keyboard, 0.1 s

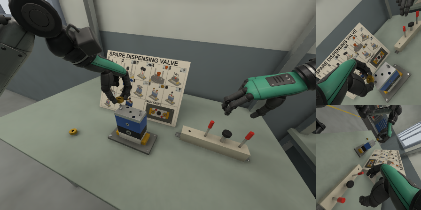R 272 194 252, 3 96 27, -98 -2 19, 64, tips 15 7 124, 23 86 125, 7 86 125, -10 40 66, -22 39 59. L -112 191 288, 0 100 0, -59 0 -81, 18, tips 15 -32 124, 24 -65 125, 6 -64 125, -10 -42 56, -22 -42 51. Base. Head -16 22. Camera 376, 4 59 81, 100 -7 0

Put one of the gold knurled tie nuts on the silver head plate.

R> x1 L> f2 x15
